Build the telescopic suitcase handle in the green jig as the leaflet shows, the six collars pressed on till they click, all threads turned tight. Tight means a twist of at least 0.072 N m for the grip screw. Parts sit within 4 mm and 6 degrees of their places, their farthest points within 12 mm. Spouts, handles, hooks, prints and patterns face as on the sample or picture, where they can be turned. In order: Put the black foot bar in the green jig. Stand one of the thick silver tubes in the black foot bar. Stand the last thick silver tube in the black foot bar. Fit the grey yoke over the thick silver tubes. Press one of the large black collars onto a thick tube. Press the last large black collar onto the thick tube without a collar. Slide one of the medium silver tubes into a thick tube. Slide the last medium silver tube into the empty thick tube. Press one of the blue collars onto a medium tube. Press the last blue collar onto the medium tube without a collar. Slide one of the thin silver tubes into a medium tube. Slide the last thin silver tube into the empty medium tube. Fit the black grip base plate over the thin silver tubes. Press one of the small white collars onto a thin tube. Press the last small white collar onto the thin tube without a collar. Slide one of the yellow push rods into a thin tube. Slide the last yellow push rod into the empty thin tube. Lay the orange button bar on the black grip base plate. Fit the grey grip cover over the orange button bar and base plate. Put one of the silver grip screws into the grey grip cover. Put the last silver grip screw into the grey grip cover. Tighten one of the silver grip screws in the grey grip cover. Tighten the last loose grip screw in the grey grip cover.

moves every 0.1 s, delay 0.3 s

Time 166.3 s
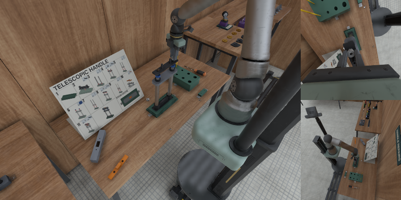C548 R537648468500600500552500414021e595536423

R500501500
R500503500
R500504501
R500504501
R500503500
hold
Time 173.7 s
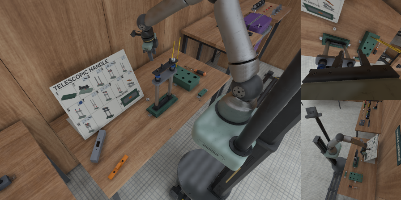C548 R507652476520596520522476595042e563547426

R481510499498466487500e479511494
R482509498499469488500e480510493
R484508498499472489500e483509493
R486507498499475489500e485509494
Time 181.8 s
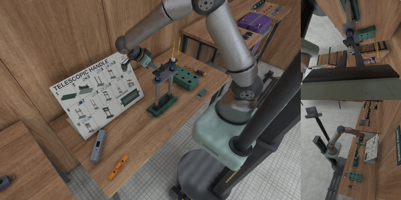C548 R511643442557574535448500585022e547547400

R505505503
hold
R500500500
hold
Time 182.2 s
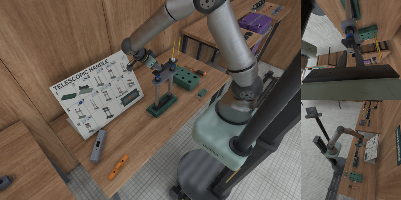C548 R516647444557574535448500585022e548546401

hold
R500502500
R500504500
R500505500
R500504500
hold
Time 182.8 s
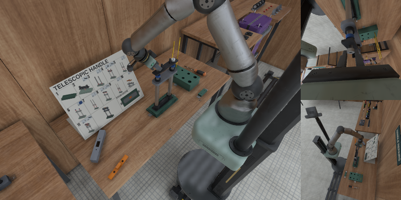C548 R516648445557574535448500585022e548546402

R500501500
hold
hold
R499504500
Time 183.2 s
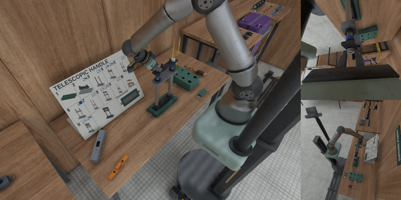C548 R516649445557574535448500585022e548547402

R499507500
R500510500
R500512500
R500512500
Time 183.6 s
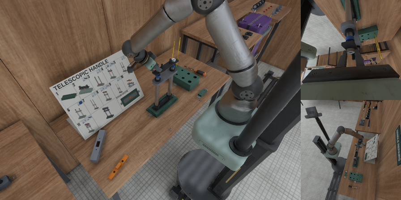C548 R516649445557574535448500585022e547547402

R501510500
R502504500
R502499500
R501498500
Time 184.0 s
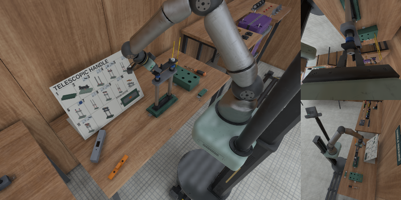C548 R515650445558574536448499585022e546548402

hold
hold
hold
R500500500500500500510
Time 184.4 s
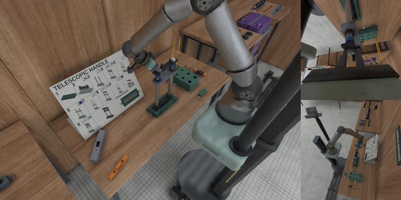C548 R516650445557574535448500585022e547547402

R500500500500500500509
hold
hold
hold
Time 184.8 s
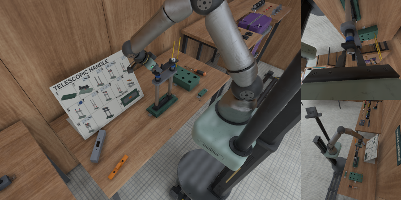C548 R516650445557574535448500585032e547547402

hold
hold
hold
hold
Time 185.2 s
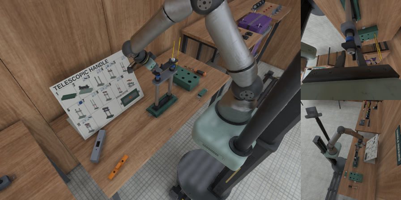C548 R516650445557574535448500585031e547547402

hold
hold
hold
hold
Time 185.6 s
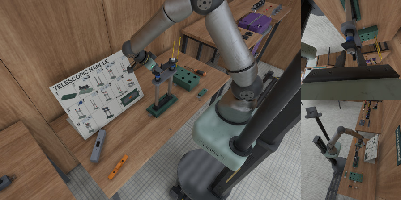C548 R516650445557574535448500585031e547547402

R500489501
R501477504499502501500
R506471516498506505500
R512470530496509508500
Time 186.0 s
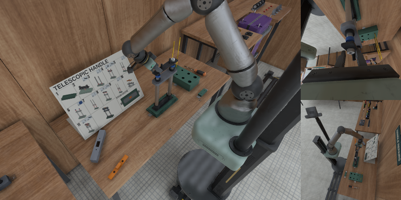C548 R516649445557574535448500585031e547547402

R515472539495512510500
R516476542496513511500
R516483545497513512500
R517491547497513512500
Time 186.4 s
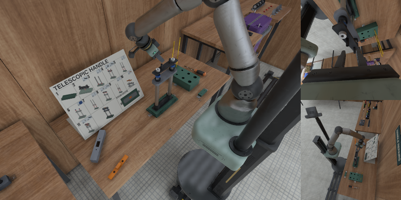C548 R520635456553582524459500591031e558541405

R517502549498512512500
R516509549500512512500
R516512549500512512500
R516512549500512512500
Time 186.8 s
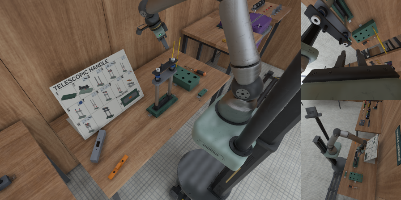C548 R527631477540591511478498598031e564541414

R517513550500512512500
R517512549500512512500
R516512549500512512500
R516512549500512512500
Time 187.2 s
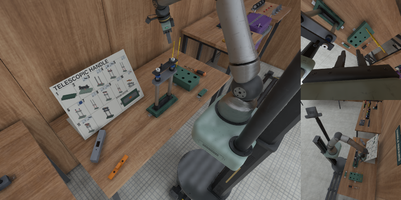C548 R534637498525597504497497600031e566546426

R516512549500512511500
R514512545500511510500
R510515531500508508500
R506517517500504505500
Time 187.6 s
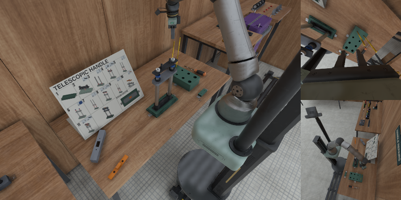C548 R541641517510600501514498599031e569551437

R502511506
R500504502
hold
hold
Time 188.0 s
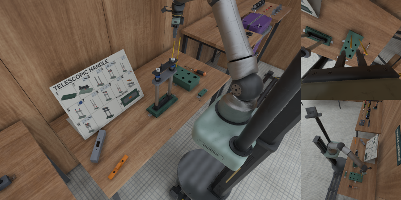C548 R544647529500600499524501597031e573559448

hold
R500507499500500500496
R500514498
R500518498
R500518499501500500500
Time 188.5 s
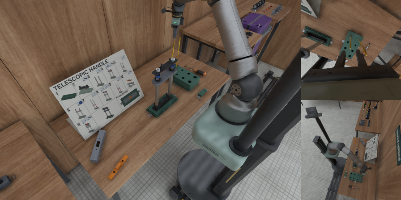C548 R544648530500600500524500597031e573560449

R500517500
R500513500
R500507500
hold
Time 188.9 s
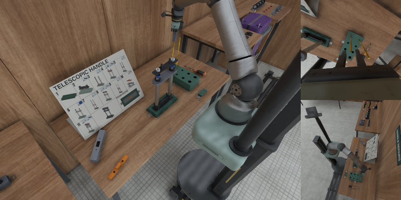C548 R544655529500600500524500597027e572561450

hold
R500500500500500500473
hold
hold
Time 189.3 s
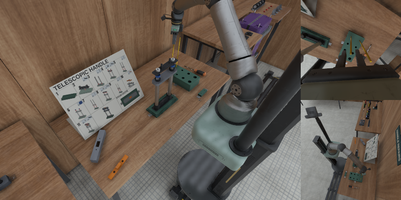C548 R544658529500600500524500597027e572563451

hold
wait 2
R500490500
R500479500
R500470500
